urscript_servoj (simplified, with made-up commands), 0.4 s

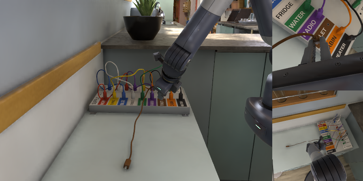R joints -8 41 106 -62 48 92, 468 -92 78, 17 -64 -75, -61 -66 44, 13. Torso joints 382. Base. Camera 514 871 383, 5 -96 -29, -100 -6 0
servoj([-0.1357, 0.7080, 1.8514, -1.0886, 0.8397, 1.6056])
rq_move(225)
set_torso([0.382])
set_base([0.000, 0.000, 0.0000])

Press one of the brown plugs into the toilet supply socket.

servoj([-0.0213, 0.6748, 1.9447, -1.2435, 0.7067, 2.2552])
rq_move(255)
